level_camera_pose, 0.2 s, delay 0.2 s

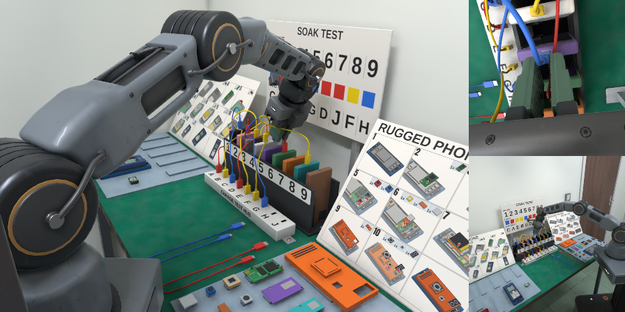R 114 318 890, -21 92 34, 85 0 53, 11. Base. Camera 1307, 0 39 92, 100 0 0
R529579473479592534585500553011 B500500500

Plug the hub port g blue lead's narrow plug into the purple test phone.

R528582473479592534585500553000
